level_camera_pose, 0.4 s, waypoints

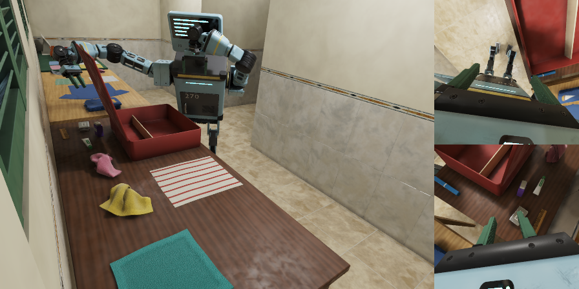R -769 416 1482, 56 78 -29, -26 -16 -95, 45. L -109 296 1487, 0 99 12, -100 0 4, 110. Base. Camera 654, 3 45 89, 100 -6 0
R308604620556578471474484405045 L473574622500599512400500504110 B500500500

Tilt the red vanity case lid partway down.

R314598617569549448444492418045
